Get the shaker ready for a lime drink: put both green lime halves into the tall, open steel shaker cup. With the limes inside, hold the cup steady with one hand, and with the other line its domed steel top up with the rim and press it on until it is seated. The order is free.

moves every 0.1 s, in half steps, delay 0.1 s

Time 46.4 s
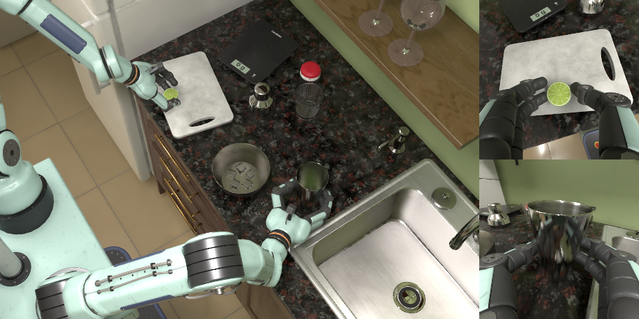C559 R554866440546526585588500452066t500453676i515542678m485540678e495768355 L457873525553581525533508406038t500530677i515471678m485470679e353759520

Lt500502500i500511500m500500499
Lt500496499i500499500m500505499
Lt500491497i500499499m500508498
Lt500487496i500500498m500510497
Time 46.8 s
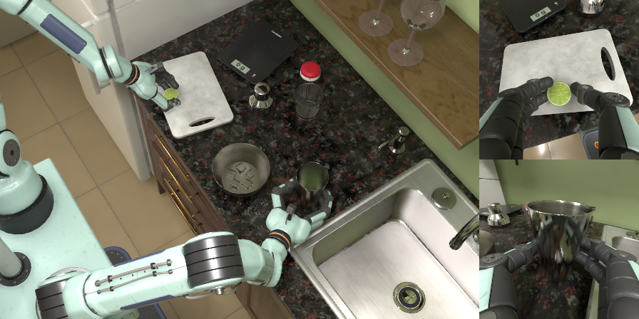C559 R554866440546526585588500452066t500453676i515542678m485540678e495768355 L457873525553581525533508406033t500530677i515479678m485470679e353759520

Lm500511497
Li500503499m500512497
Lt500492498m500513497
hold
hold
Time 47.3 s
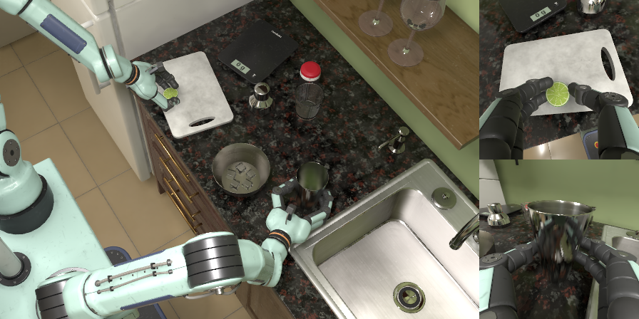C559 R554866440546526585588500452066t500453676i515542678m485540678e495768355 L457873525553581525533508406029t500526676i515481676m485469679e353759520

L508484493500502500500
L517464486502506499500
L527440477500510497500
L535422470499512498500e498454449
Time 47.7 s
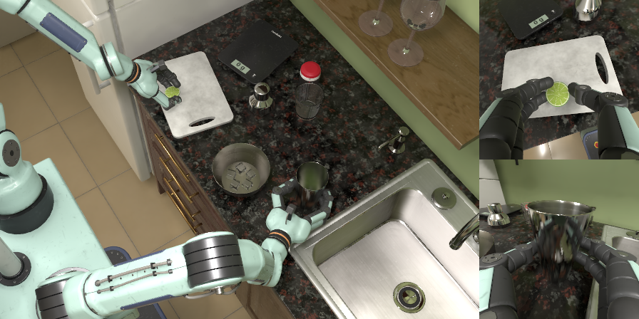C559 R554866440546526585588500452066t500453676i515542678m485540678e495768355 L459868523554581524530508405029t500526676i515481676m485469679e354756517

L542412464500512497500e498458449
L549410458500514497500e499468459
L555416453500516497500
L561422448500516497500
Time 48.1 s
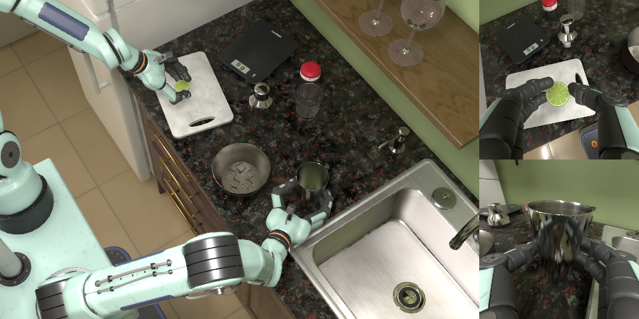C559 R554866440546526585588500452066t500453676i515542678m485540678e495768355 L469849515557580519521508403029t500526676i515481676m485469679e353748507

L568434444500514497500
L573442440499514498500
L576456435499514498500
L579466432500514497500
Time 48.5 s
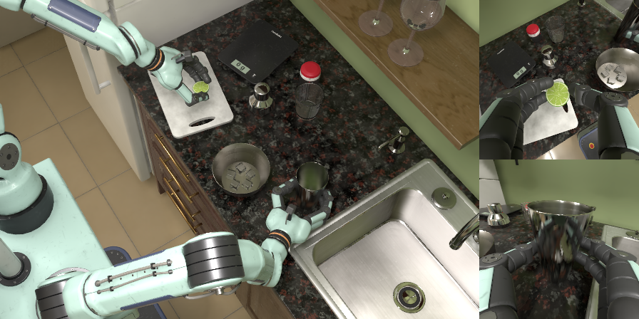C559 R554866440546526585588500452066t500453676i515542678m485540678e495768355 L484835502560579512510507401029t500526676i515481676m485469679e359748507

L583478431502514496500e574530521
L585486430502516496500
L585494430500516497500
L585498430500514497500
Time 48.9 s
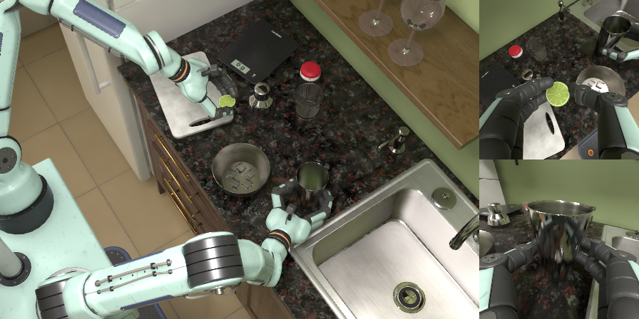C559 R554866440546526585588500452066t500453676i515542678m485540678e495768355 L501831487562578506499508400029t500526676i515481676m485469679e375754511

L585498427499514496500
L583500428500514494500
L585500430500514494500
L585500430502514496500e587544481
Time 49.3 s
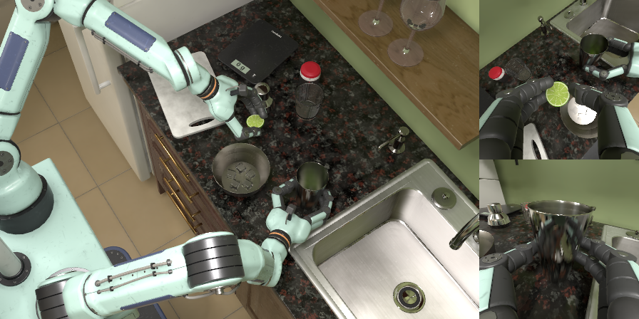C559 R554866440546526585588500452066t500453676i515542678m485540678e495768355 L520831471564577499489508401029t500526676i515481676m485469679e394761509

Rt500510499m500491498 L585498430500514497500
L585500430500512497500
L585504430499508496500
L583512431499506496500
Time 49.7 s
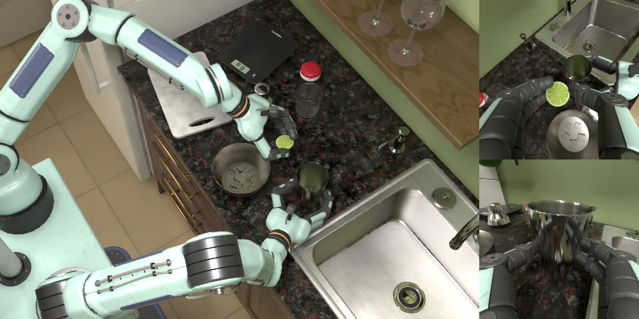C559 R554866440546526585588500452066t500452676i515542678m485539678e495768355 L538832455564576493480509402029t500526676i515481676m485469679e413770503

L574522439
L560530451
L538532470
L518528487t500495499m500510497
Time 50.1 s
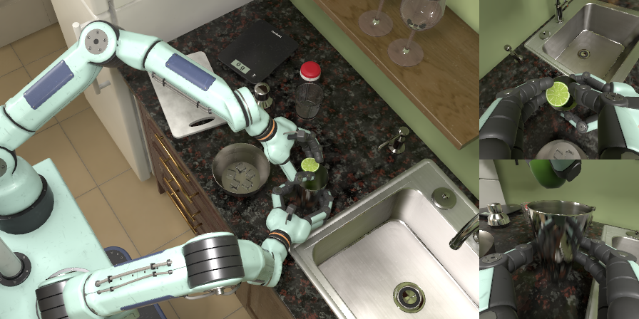C559 R554866440546526585588500452066t500452676i515542678m485539678e495768355 L553837442565576492478508403029t500526676i515481676m485469679e429779492

L506516498t500498500m500504499
Lt500501500m500499500
Li500499500
Li500498500m500499500
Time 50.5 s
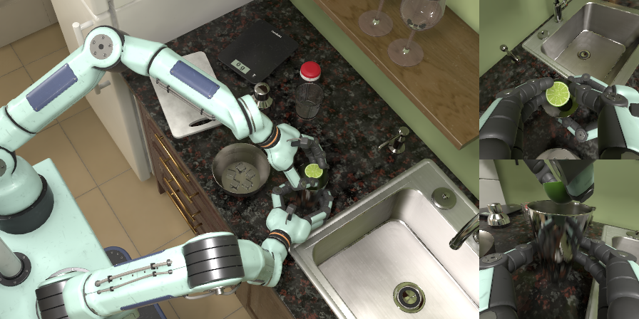C559 R554866440546526585588500452066t500452676i515542678m485539678e495768355 L554840441565575492478509403031t500528676i515481676m485468679e431781490

L500500503t500501500
Lt500503500i500496500m500497500
Lt500508500i500490501m500494500
Lt500511500i500485502m500492499
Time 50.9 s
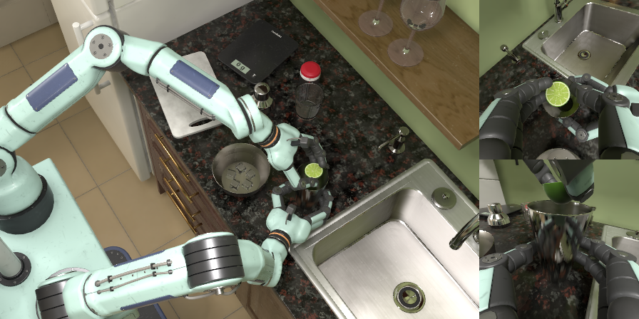C559 R554866440546526585588500452066t500452676i515542678m485539678e495768355 L554840442565575492478509403036t500530676i515478676m485466679e431781490

Lt500508500i500487502m500495499
Lt500504500i500491501m500499499
Lm500502500
hold
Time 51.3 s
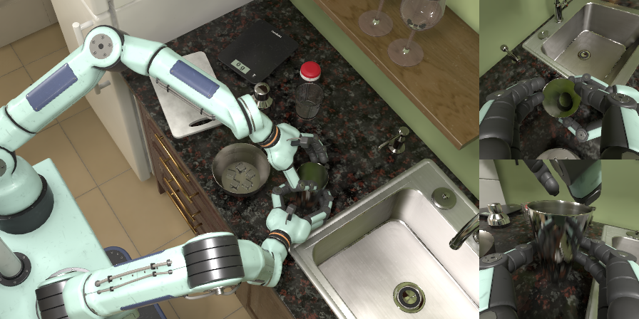C559 R554866440546526585588500452066t500452676i515542678m485539678e495768355 L554840442565575492478509403054t500539676i515464678m485460678e431781490

Li500499500
Li500499500
hold
hold
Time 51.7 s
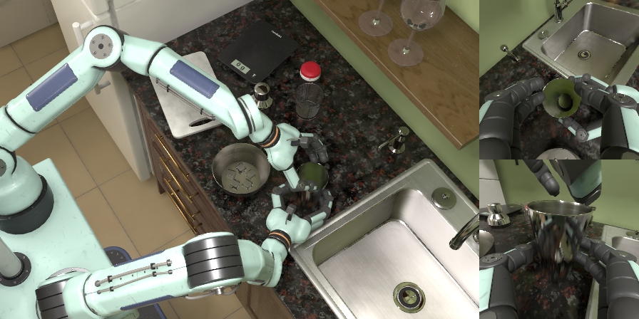C559 R554866440546526585588500452066t500452676i515542678m485539678e495768355 L554840442565575492478509403054t500539676i515463678m485462678e431781490

L493484514500496500500t500504500i500496500m500497500
L485468529500492500500t500506500i500494500m500494500
L475460553498490501500i500494500
L466464574498488501500e457476539
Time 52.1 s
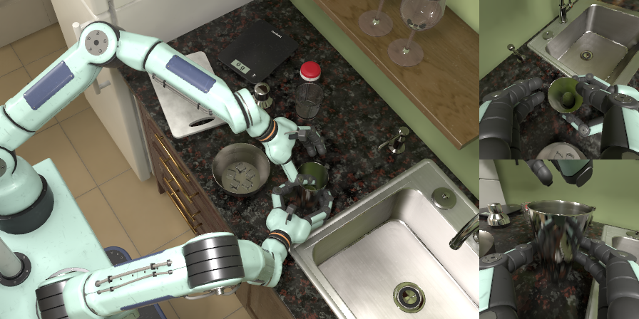C559 R554866440546526585588500452066t500452676i515542678m485539678e495768355 L552836446566575494482509402062t500543676i515459678m485459678e429779491

L459476590497484503500
L456492596497484503500
L457502597496484501500
L457506597496484501500
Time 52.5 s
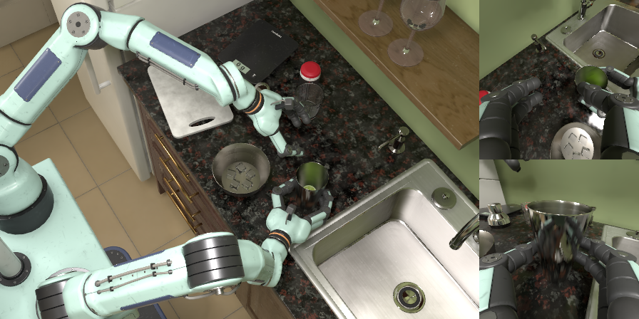C559 R554866440546526585588500452066t500452676i515542678m485539678e495768355 L544832465565576500493506400066t500545676i515457678m485457678e418773500

L456508599498484501500
L454508597498484501500
L456510596497484503500e450492537
L457512597497484503500e453498535
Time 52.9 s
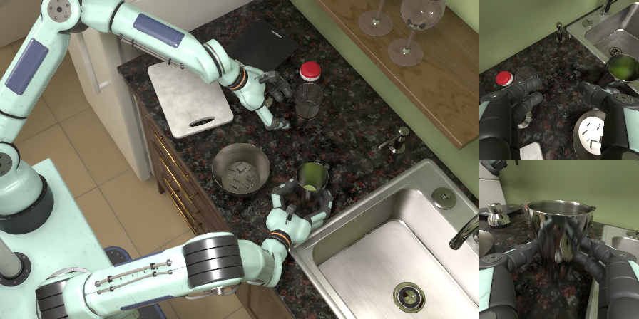C559 R554866440546526585588500452066t500452676i515542678m485539678e495768355 L534833487565576506505504400066t500545676i515457678m485457678e406769509

L459518596497484503500e455498531
L458526592497484503500e458500528
L459536588498484501500e462502527
L464544581498484501500
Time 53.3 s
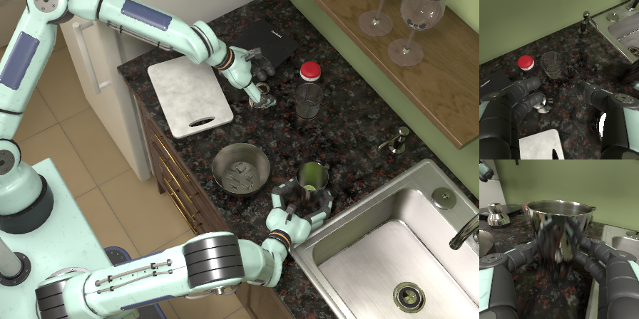C559 R554866440546526585588500452066t500452676i515542678m485539678e495768355 L525838507563577512516502401066t500545676i515457678m485457678e397769516

L473542560498488501500
L481534540497492500500
L490520519500496500500
hold
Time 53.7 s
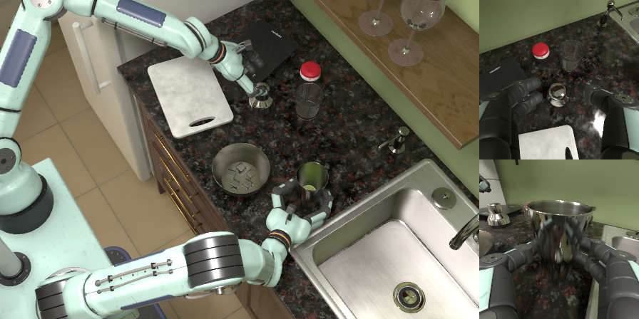C559 R554866440546526585588500452066t500452676i515542678m485539678e495768355 L520846519562577515524500403066t500545676i515457678m485457678e392770520

L500500500500498500500
hold
hold
L507512502
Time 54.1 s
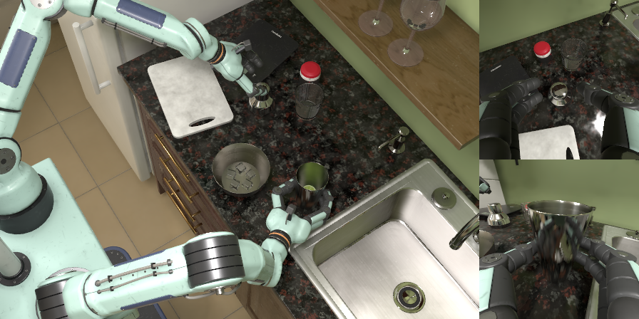C559 R554866440546526585588500452066t500452676i515542678m485539678e495768355 L520847519561577516525500403066t500545676i515457678m485457678e392770520

L511528504
L511548504500502500500
L508556503
L504552502
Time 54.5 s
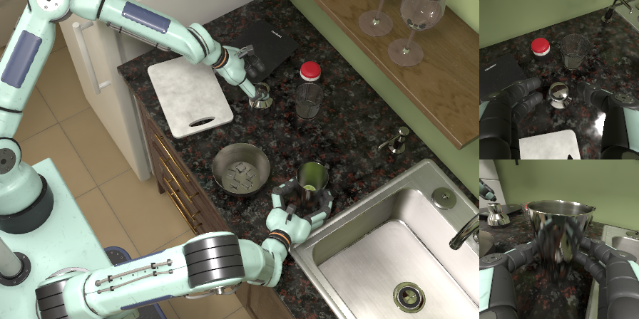C559 R554866440546526585588500452066t500452676i515542678m485539678e495768355 L522854520561577516524500403066t500545676i515457678m485457678e394773521

L503540500t500498500i500502500m500502500
L500530500t500495500i500505500m500505500
L500524500t500492500i500508500m500509500
L500514500t500490500i500511500m500511500
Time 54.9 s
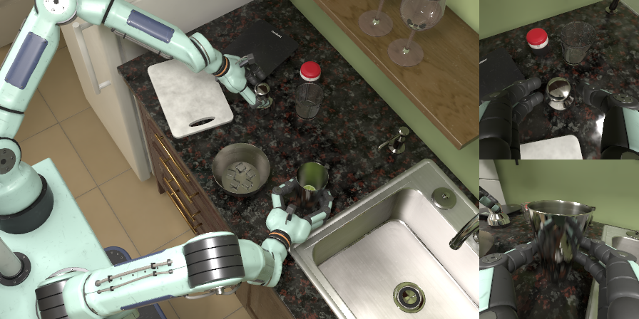C559 R554866440546526585588500452066t500452676i515542678m485539678e495768355 L522862520561577516524500403061t500542676i515459678m485459678e397777522

Lt500489500i500512500m500512500
Lt500488500i500512500m500512500
Lt500495500i500505500m500506500
Lt500496499i500503499m500504499
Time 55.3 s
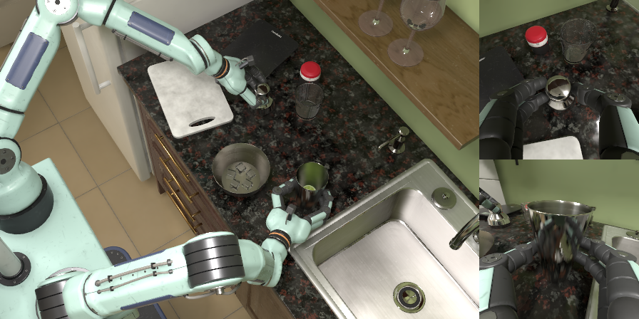C559 R554866440546526585588500452066t500452676i515542678m485539678e495768355 L522863520561577516524500403040t500532677i515470679m485470679e397778522

Lt500487495i500509496m500510496
Lt500478492i500516495m500517494
Lt500475490i500518494m500519493
Li500519495m500520494
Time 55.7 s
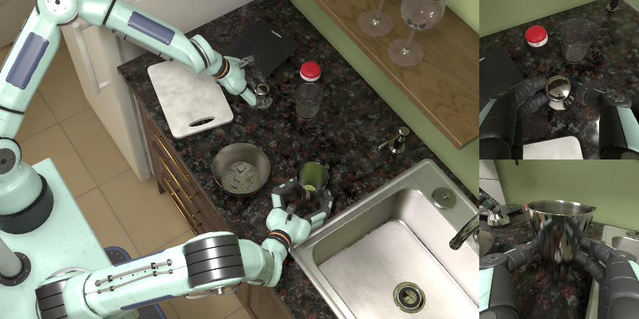C559 R554866440546526585588500452066t500452676i515542678m485539678e495768355 L522864520561577516524500403038t500531676i515471678m485470678e397778522

hold
Lt500476492
Li500519494
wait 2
L499498498
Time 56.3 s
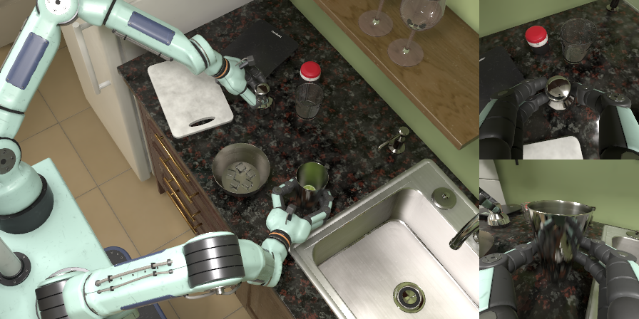C559 R554866440546526585588500452066t500452676i515542678m485539678e495768355 L522864520561577516524500403038t500531676i515471678m485471678e397778522

hold
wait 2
L502482496500502500500e494500502
L503464492500504500500
L505440488500506500500
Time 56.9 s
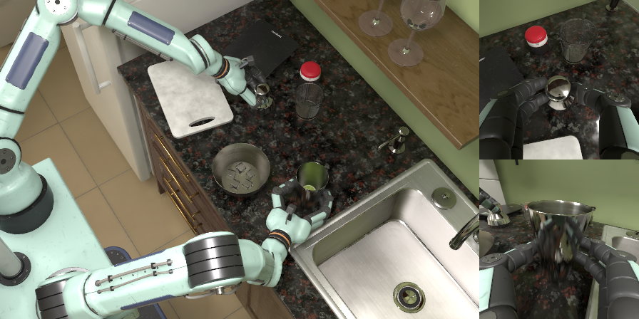C559 R554866440546526585588500452066t500452676i515542678m485539678e495768355 L522862520561577515524500403038t500531676i515471678m485471678e397778522

L507420481500508500500
L509404474500512500500
L511400470500512500500
L514402461500512500500
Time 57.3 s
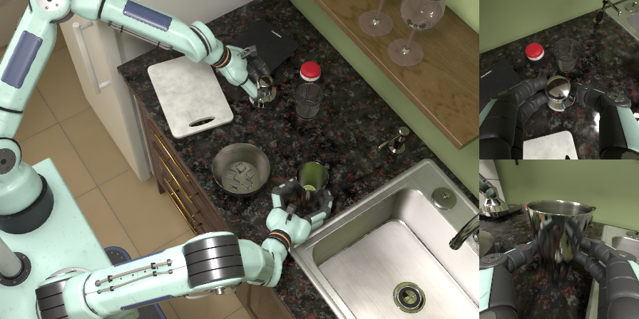C559 R554866440546526585588500452066t500452676i515542678m485539678e495768355 L524847516562577512518501402038t500531676i515471678m485471678e395773520

L518408450500512500500e508488485
L524418439500512500500e518492482
L528430428497512500500e529490472
L532442417499512498500e536490469
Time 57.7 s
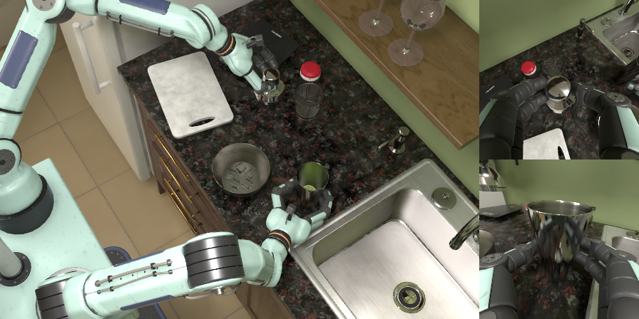C559 R554866440546526585588500452066t500452676i515542678m485539678e495768355 L528827506563577506509501400038t500531676i515471678m485471678e396770517

L534458410500512500500e541494465
L537474408500512500500e547498462
L539486404500512500500e548504464
L537494402500512497500
